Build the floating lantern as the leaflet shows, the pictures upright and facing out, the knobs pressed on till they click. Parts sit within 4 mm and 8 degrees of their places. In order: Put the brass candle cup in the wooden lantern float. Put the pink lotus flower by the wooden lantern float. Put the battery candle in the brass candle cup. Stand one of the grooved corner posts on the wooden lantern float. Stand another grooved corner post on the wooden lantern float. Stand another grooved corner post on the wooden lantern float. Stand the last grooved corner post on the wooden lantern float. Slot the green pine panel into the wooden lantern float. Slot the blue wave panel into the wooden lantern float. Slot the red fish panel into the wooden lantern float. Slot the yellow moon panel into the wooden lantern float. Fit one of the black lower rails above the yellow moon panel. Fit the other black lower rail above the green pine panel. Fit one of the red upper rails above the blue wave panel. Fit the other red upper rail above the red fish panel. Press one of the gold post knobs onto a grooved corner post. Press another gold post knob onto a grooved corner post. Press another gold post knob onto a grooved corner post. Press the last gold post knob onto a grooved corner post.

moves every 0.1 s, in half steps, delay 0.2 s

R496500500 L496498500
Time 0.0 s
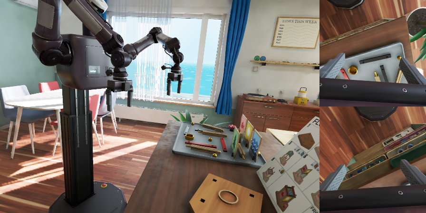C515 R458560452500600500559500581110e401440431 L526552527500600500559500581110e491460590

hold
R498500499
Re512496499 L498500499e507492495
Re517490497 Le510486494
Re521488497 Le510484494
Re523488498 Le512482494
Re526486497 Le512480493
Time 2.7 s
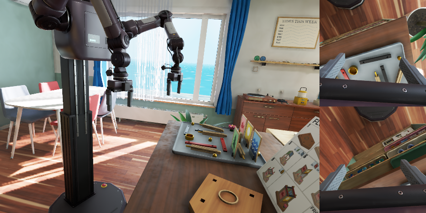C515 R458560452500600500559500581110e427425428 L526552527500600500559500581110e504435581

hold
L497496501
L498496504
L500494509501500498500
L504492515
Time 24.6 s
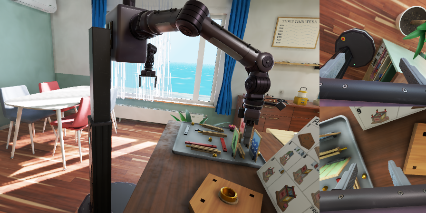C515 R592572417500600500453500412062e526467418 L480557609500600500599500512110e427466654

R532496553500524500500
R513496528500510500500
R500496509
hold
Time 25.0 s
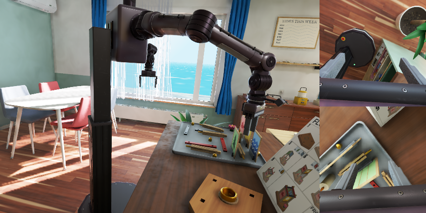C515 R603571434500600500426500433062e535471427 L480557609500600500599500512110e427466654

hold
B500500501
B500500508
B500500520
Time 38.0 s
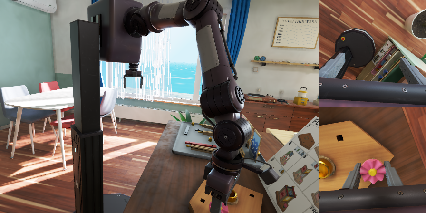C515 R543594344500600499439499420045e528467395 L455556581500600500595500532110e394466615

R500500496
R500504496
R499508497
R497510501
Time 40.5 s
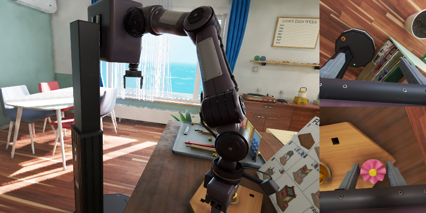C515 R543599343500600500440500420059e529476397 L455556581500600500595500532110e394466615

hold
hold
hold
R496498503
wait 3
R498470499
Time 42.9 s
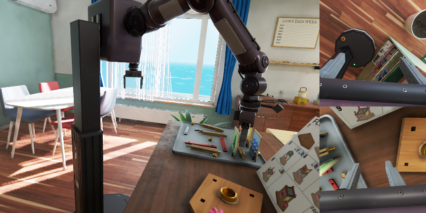C515 R587572414501600500455500411051e530456397 L455557581500600500595500532110e394466615

R562492607500494500500
R563496608500492500500
R563500608500492500500
R553502597
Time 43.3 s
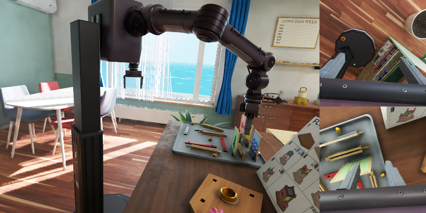C515 R600571435500600500459500409051e536472403 L455556581500600500595500532110e394466615

R541500575500498500500
R523498544500498500500
R506498516
hold
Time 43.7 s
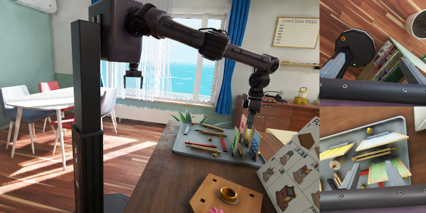C515 R612571454499600500462500407051e546486422 L455557581500600500595500532110e393466615

hold
hold
hold
R499498502
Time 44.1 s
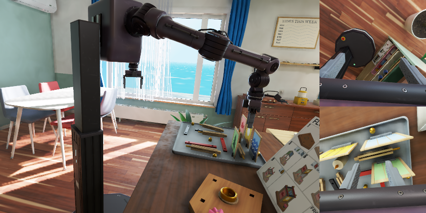C515 R612571454500600500462500407051e547487424 L455556581500600500595500532110e393466615

R499498502
hold
R496498500
hold
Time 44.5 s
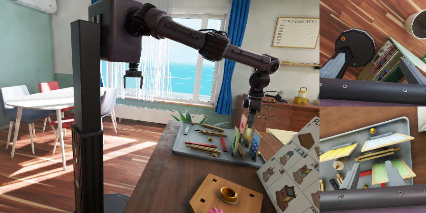C515 R613572455500600500462500407051e548487425 L455557581500600500595500532110e394466615

hold
B500500502
B500500513
B500499530
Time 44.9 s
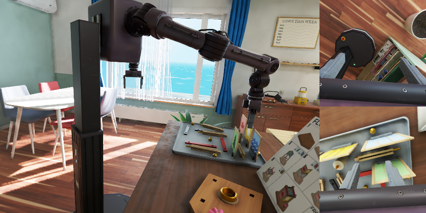C515 R613572455500600500462500407051e548487424 L455556581500600500595500532110e393466615

B501498544
B501498547
B501499539
B500500523
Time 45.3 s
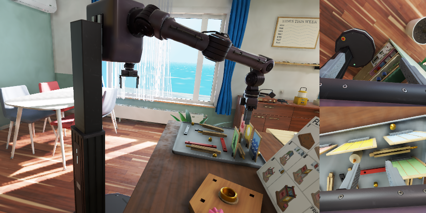C515 R615572473500600500472500404051e553487434 L446556582500600500591500541110e384466611

hold
hold
hold
hold
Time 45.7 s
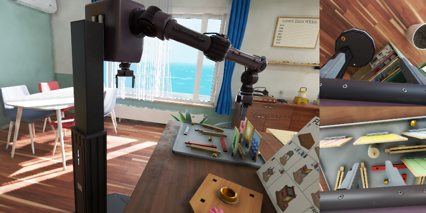C515 R616571483500600500477500403051e557487443 L440557583500600500589500547110e374466606

hold
hold
hold
hold
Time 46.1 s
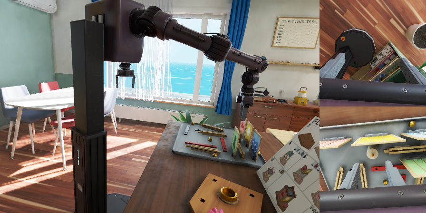C515 R616572483500600500477500403051e557487443 L440557583500600500589500546110e375466607

hold
R496518498
R497538501
R496542503
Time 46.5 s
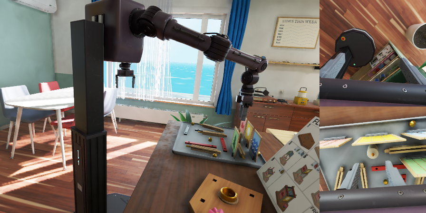C515 R616573483500600500477500403051e557487443 L440556583500600500589500546110e374466607

R497532501
R496516498
hold
R496498498
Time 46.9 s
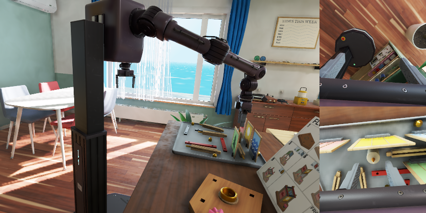C515 R616581483499600500477500403051e556490446 L441557583500600500589500546110e374466607

hold
R496500500
R497516501
R498534499
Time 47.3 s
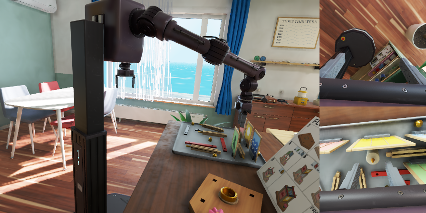C515 R616581483500600500477500403051e556490446 L440556583500600500589500546110e374466607

R496546498
R496548498
R496538500
R496524500
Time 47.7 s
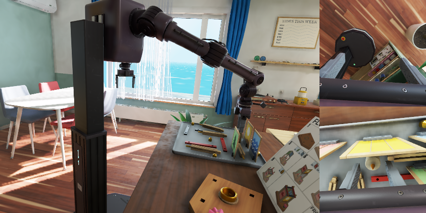C515 R616589483499600500477500403051e556493449 L440557583500600500589500546110e374466607

R496510498
hold
hold
R496498498500500500472
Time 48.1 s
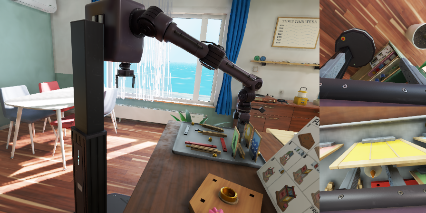C515 R616594483500600500477500403051e555495453 L440556583500600500589500546110e374466607

hold
hold
hold
hold
hold
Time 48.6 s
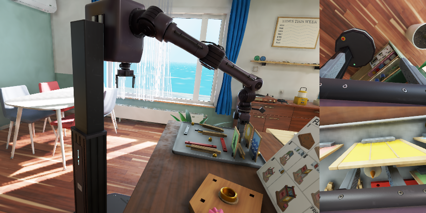C515 R616595483499600500477500403040e555495453 L440557583500600500589500546110e374466607

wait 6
R496496500
hold
hold
R495480497
R495460497
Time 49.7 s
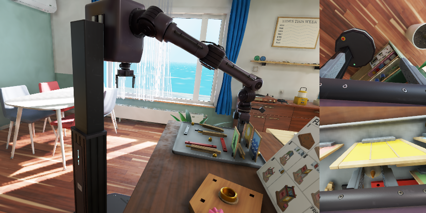C515 R616594483499600500477500403033e555495453 L440557583500600500589500546110e374466607

R492430494
R483402485
R473390469
R458396453e491436418
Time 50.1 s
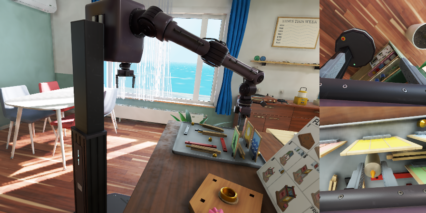C515 R615583482500600500477500403033e556492447 L441557583500600500589500546110e374466607

R444414436
R435430422
R431446413
R428460410
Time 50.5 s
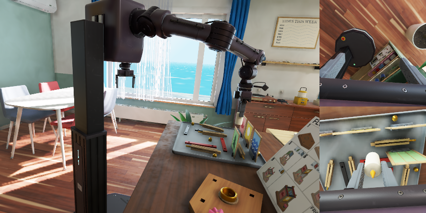C515 R606563471500600500477500403033e553478427 L440557583500600500589500546110e374466607

R428480405
R430498402
R435514400
R439526400
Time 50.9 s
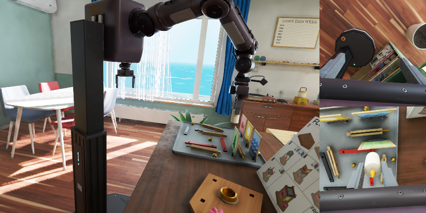C515 R589557447500600500477500403033e539447410 L440556583500600500589500546110e375466607

R443532397
R446532394
R449532393e477482491
R453530391e484492492
